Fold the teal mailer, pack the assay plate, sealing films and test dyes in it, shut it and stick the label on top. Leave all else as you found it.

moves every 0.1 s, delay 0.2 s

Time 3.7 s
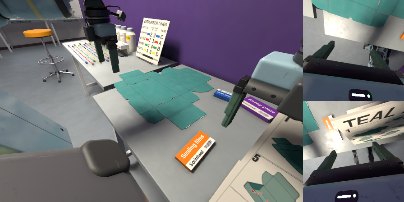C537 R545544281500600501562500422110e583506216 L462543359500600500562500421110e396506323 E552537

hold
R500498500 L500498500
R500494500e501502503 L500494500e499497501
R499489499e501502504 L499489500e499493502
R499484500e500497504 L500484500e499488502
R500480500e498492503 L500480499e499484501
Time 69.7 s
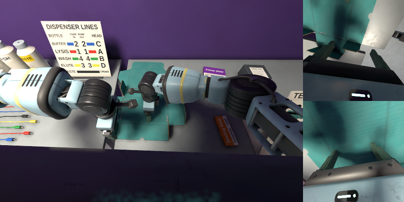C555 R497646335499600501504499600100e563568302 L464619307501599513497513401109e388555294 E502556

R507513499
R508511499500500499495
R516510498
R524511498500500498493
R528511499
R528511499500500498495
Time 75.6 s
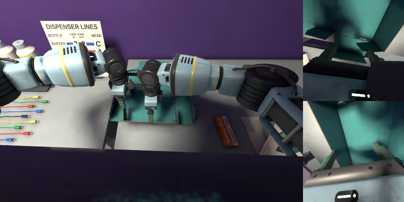C556 R500628328500600495503505600109e571560303 L468624341500600502498502400090e402555302 E502556

R502490500 L501508510501503500500
L500510510
L500510510
R500501500 L500510509
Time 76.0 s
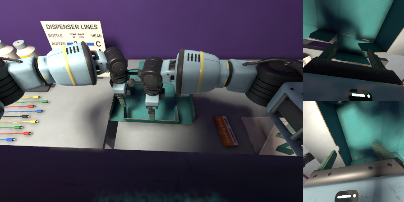C556 R501623328500600502506498600109e573556304 L468626345501600503495503400090e404556303 E502556

L500511509
R500502500 L500511508
R500511501 L500509504
R500519501 L499506501
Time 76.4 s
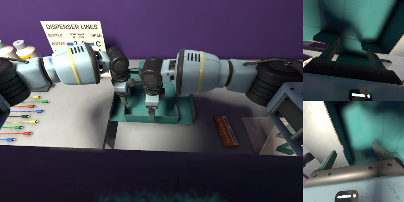C556 R501623328500600502506498600109e573556304 L468628348501600503495503400089e406557304 E502556

R500523501
R500522501
R500514500
hold
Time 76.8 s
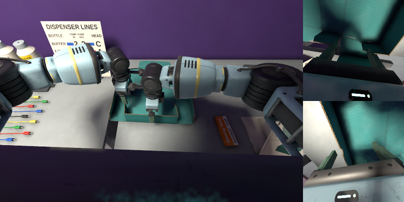C556 R501631328500600502505498600109e572560303 L468629349501600503495503400089e407558304 E502556

hold
hold
R499510505
R498520510498501500500
R499523510497501500500e490509498
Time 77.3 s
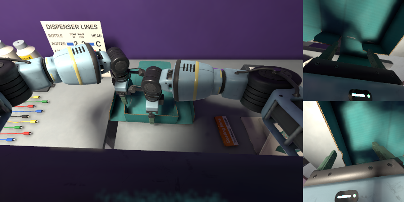C556 R501633328500600502506498600109e572562303 L468629349501600503495503400089e407558304 E502556

R499520508497500501500
R500516506
R500514503499500500500
R500512502499500500500
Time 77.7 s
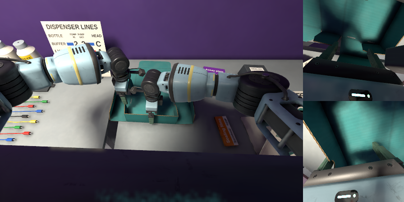C556 R501642332500600498506502600109e568566302 L468629349501600503495503400089e407558304 E502556

R500511501
R500512501
R500515501 L500503500
R500515500 L500489501500500500500
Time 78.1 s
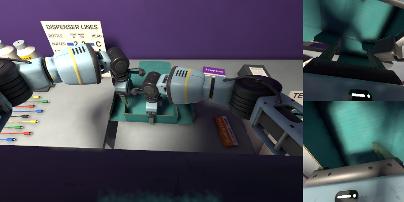C555 R501646333500600498506502600109e566568302 L468629349500600503495503400089e407558304 E502556

R501515500 L500475505499500500521
L500475518498500501500
R501514500 L500486530497500501500
L502494538497500500500
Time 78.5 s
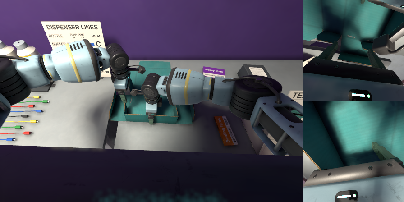C555 R500646334500600501507499600109e567569302 L468623350500600503494503400098e406556305 E502556

L502501540497500500500
L501511535
L501520529499500500500
L500530517
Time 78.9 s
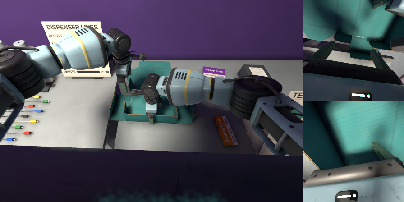C555 R500646334500600502507498600109e567569302 L469620364500600498494498400110e418554309 E502556

L500536506e515514499
L499537500e508514498
L499530500
L500518500
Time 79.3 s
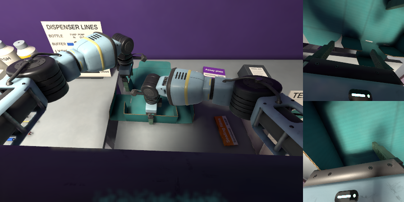C555 R500646334500600502507498600109e567569302 L469631371500600496494496400110e430560309 E502556

L500506502
hold
hold
hold
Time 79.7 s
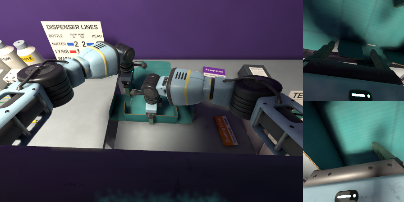C555 R500646334500600502507498600109e567569302 L469639370500600497494497400110e431563309 E502556

hold
L499503503
hold
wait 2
L498503498
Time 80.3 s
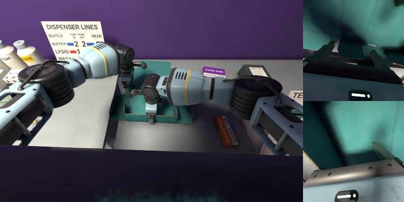C555 R500646334500600502507498600109e567569302 L469639370500600497494497400110e432564308 E502556

L497502493
L497497492
L499491494499500500500
L499487492
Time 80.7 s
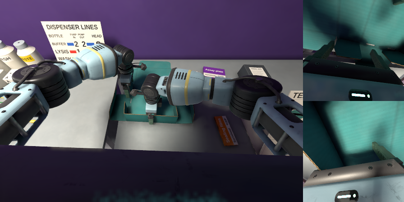C555 R500646334500600502507498600109e567569302 L468639368500600497494497400110e429564308 E502556

L499487488
L499487485498500500500
L499489482496500501500
L499491480493500501500
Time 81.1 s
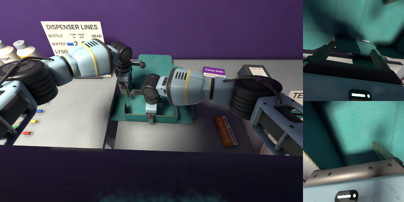C555 R500646334500600502507498600109e567569302 L468632364500600498495498400110e421560308 E502556

L499492478492500500500
L499496477493500500500
L497500476e487497497
L498504476
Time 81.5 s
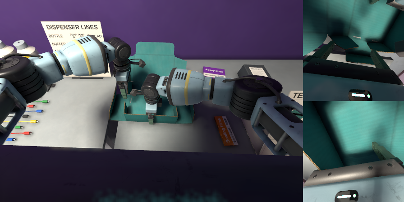C555 R500646334500600502507498600109e567569302 L468626357500600493495493400110e415558307 E502556

L498507477497501501500
L498512478500501500500
L498516481504500500468
L498520486504500500500
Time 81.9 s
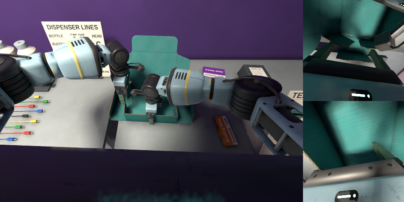C555 R500646334500600502507498600109e566569302 L467625347500600496495496400110e406557305 E502556

L499520492502501500500
L499516497
hold
hold
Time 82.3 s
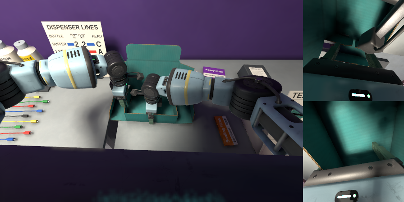C555 R500646334500600502507498600108e567569302 L467628343500600504494504400077e403558303 E502556

R501497499
R501481498
R500466499e506481506
R500460499
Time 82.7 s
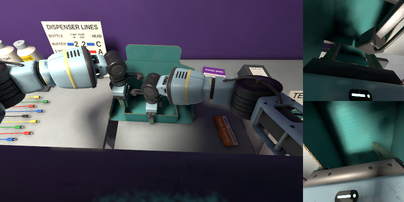C555 R501644333500600500507500600109e567568302 L467628343500600502494502400077e403558302 E502556

R500461500
R501463500499501500500
R502472500499508500500
R503481501499515500500
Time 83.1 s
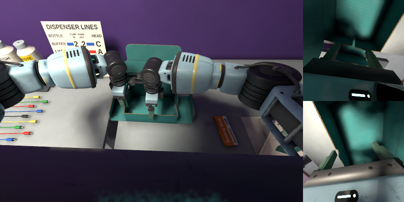C555 R501625333500600498507502600109e571558304 L467628343500600503494503400077e402558302 E502556

R508488503499519500500
R514493504499519500500e514494499
R517497504500519500500
R518500504500519500500
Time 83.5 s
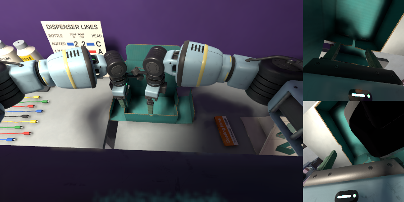C555 R504619333499600497529503596109e573556305 L467628343500600503494503400077e402558302 E502556

R517501504499519501500
R517501505499519501500
R518502505500519500500
R518502504500519500500
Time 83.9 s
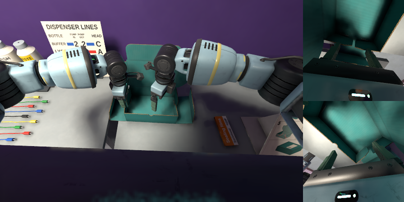C555 R511618334497600498555504583109e581555303 L467628343500600503494503400077e402558302 E502556

R517501504500519500500
R517501505500519500500
R518501505500519501500e515498495
R518501505499519501500
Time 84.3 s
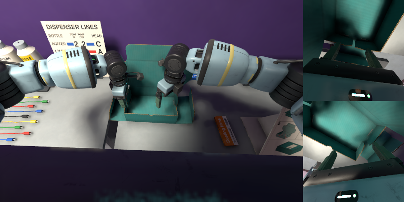C555 R519618336496600499577504564109e588556301 L467628343500600503494503400077e402558302 E502556

R518501505499518500500
R518502505500518500500
R517501505500519500500
R518501505500519501500
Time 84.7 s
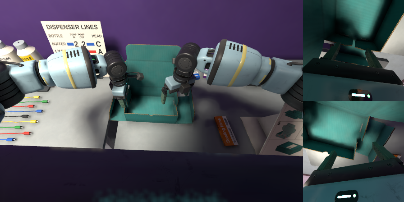C555 R527618337495600500592505539109e594555299 L467628343500600503494503400077e402558302 E502556

R518501505500519501500
R518502505499519500500
R518506506499517500500
R519514507500514500500
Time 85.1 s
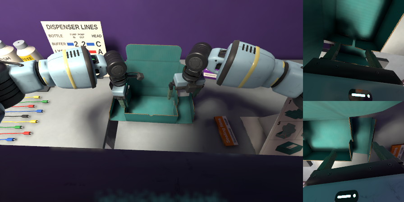C555 R535618339494600502599506511109e601556295 L467628343500600503494503400077e402558302 E502556

R513531505500508500500e504510495
R506546503e497517498
R501547503
R500540502
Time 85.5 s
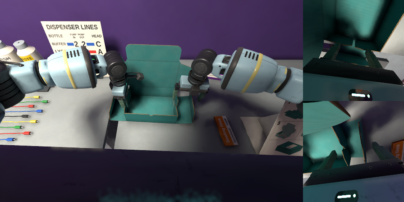C555 R542628341494600502600506493109e604559293 L467628343500600503494503400077e402558302 E502556

R499528502
R499521501
R500515501
R500513501
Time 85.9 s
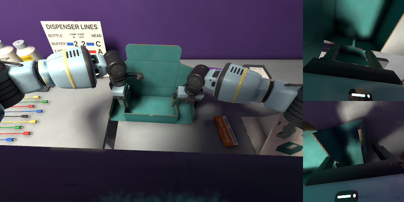C555 R542643341494600502600506494109e601567292 L467628342500600503494503400077e402558302 E502556

hold
R499506501
hold
hold
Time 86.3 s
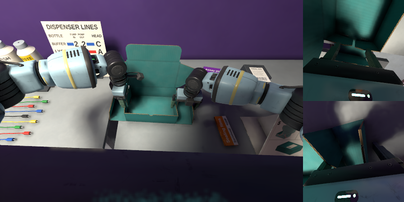C555 R542646342496600502600504494110e600569292 L467628343500600503494503400077e403558302 E502556

hold
R496505501
R493505502
R490505502
R487504502
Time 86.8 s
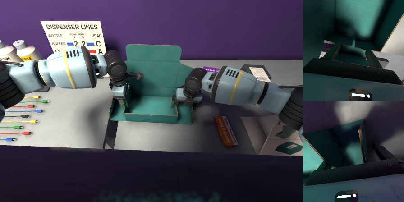C555 R542646342497600502600503494110e599569293 L467628343500600503494503400077e402558302 E502556

R488502502500499500500
R491500501500499496500
R497497501500500493500
R498495501500500493500
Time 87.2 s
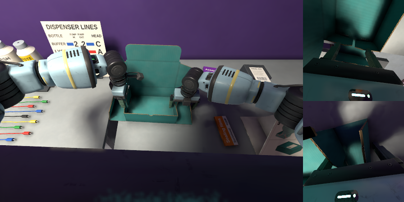C555 R539646342499600502600502494109e596569294 L467628343500600502494503400077e402558302 E502556

R497492501500500497500e495491505
R496487501500500502500
R496484501500500507500
R495484501500500512500
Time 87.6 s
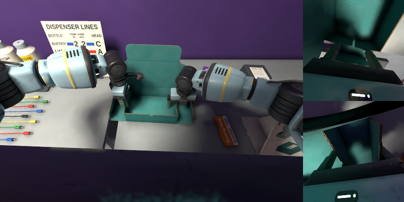C555 R538642342507600502600494494110e593565296 L467628342500600502494503400077e402558302 E502556

R494482501500500515500
R492480500500500517500
R491480501501500518500
R491482501501500518500
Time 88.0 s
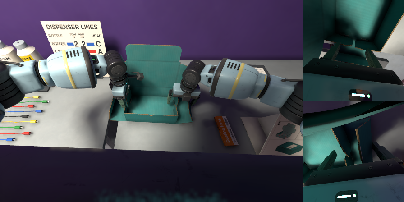C555 R536636342491600503599509494110e599565294 L467628343500600503494503400077e402558302 E502556

R490484501501500518500
R488487501501499517500
R491493501500499511500
hold
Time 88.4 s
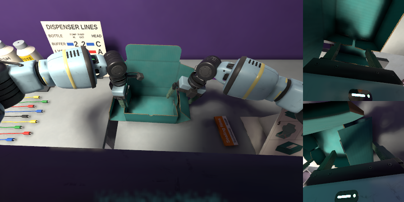C555 R533627342465594505594535495110e608566288 L467628343500600503494503400077e402558302 E502556

hold
hold
R506511500500500494500
R515519500499500487500e496495505
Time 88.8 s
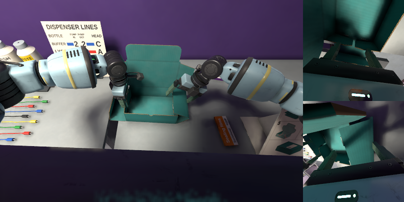C555 R531624342457590504590543495110e610567287 L467628343500600503494503400077e402558302 E502556

R519522500499501486500e495495505
R519522501499501487500
R518524501499500490500
R515524500499500493500
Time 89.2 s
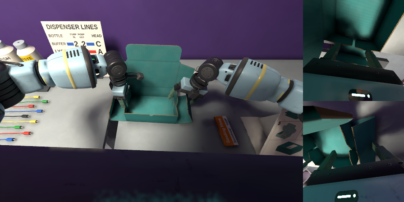C555 R537630342471595504595530495109e608565288 L467628343500600503494503400077e403558302 E502556

R508522501500500495500
R502519501
R500512501500500499500
R501505501
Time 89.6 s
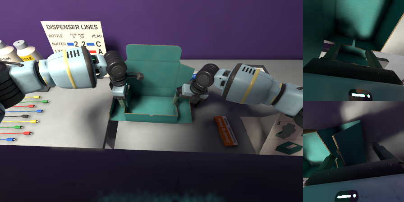C555 R543640342482598503598518494109e606568289 L467628343500600503494503400077e402558302 E502556

hold
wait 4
R499502502
hold
hold
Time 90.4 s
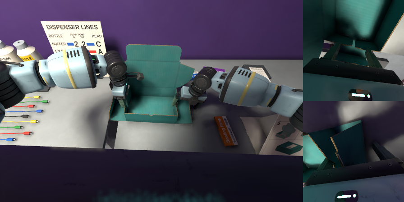C555 R543643342483598503598517494109e606569289 L467628343500600503494503400077e402558302 E502556

R500501501
hold
R497501501
R492502502500500499500
R489503502
R488503502500500499500
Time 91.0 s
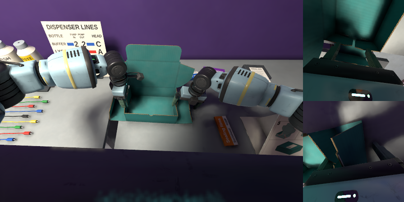C555 R542643342483598503598517494109e605569289 L467628343500600503494503400077e402558302 E502556

R490498501
R492489501500500502500
R493482502500500505500
R492479501500500507500e507492500
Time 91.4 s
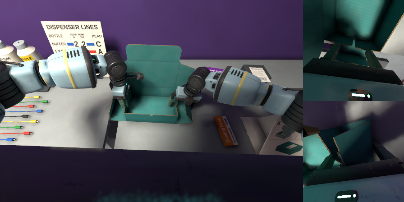C555 R537643342484599504598516494109e602569291 L467628343500600503494503400077e403558302 E502556

R489479501500499508500
R486480501500500508500
R484481500500500511500
R482482499500500515500
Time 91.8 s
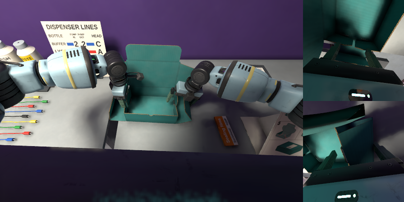C555 R534634342475597504597525495110e604567290 L467628343500600503494503400077e402558302 E502556

R480484496501500518500
R478486495501500518500
R484492495501499514477
R497500498500500508500
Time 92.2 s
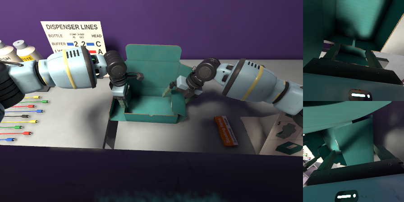C555 R527626341456589505589545495110e607568288 L467628343500600503494503400077e402558302 E502556

R507505499500500503461
R510507500500500502500
R507506500
hold
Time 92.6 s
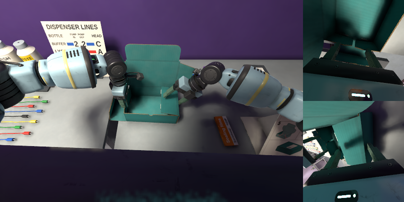C555 R525625340444583506583556496075e610571284 L467628343500600503494503400077e402558302 E502556

R500501501499500500500
R500501501
hold
R500505502501500496491
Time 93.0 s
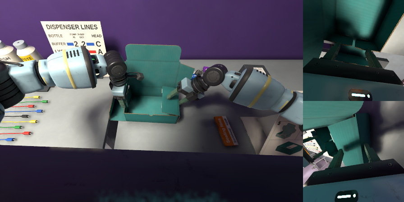C555 R527626339443582505582557496064e612572283 L467628343500600503494503400077e402558302 E502556

R501510502502501488500e493491510
R501513502504501483492
R502514503506501483500
R502516503508502484492
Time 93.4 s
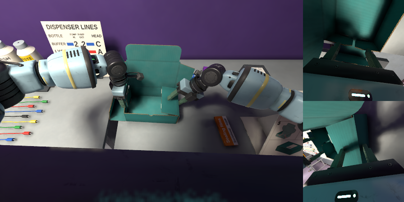C555 R527628340450586507586550497055e610570285 L467628343500600503494503400077e402558302 E502556

R503519504510503484500
R504514505512503484491
R506514505512503484500
R505515506512503486494
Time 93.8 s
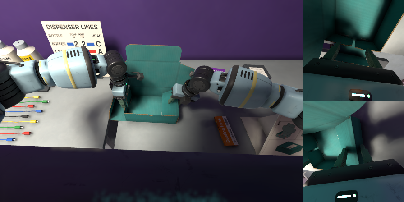C555 R528633341475595521597526499036e605568289 L467628343500600502494502400077e403558302 E502556

R507514506513505487500
R507513507514505487493
R508512507514505487500
R509513507510505489490
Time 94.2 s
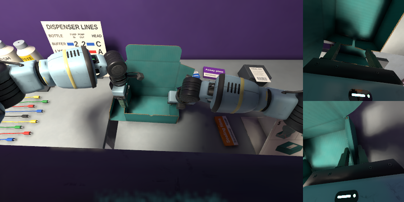C555 R530637342494592538600508497026e601570291 L467628343500600502494502400077e403558302 E502556

R509514506504503493490e493504502
R509515505501503496490e496503501
hold
hold
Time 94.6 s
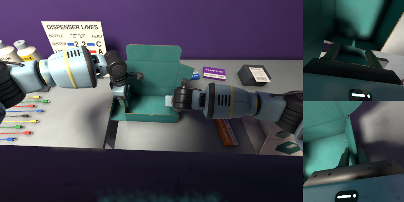C555 R530637344504586551600499494024e598572293 L467628343501600502494502400077e403558303 E502556

R509515505500503495500
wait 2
R509508505
R509502504
R509501504
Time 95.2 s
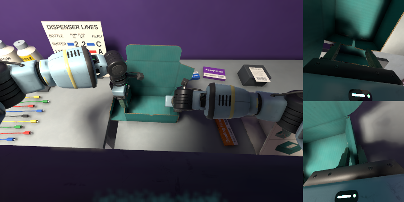C555 R530637344503586551600500494023e598571292 L467628343501600502494502400077e403558303 E502556

hold
hold
hold
hold
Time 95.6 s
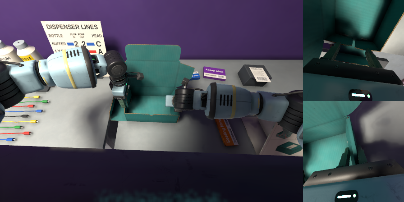C555 R530637343503586551600500494023e599571292 L467628343500600502495502400077e403558302 E502556

R503503503499503495513
R499503502497503495500
R495507499492502498500
R497513497488501500500
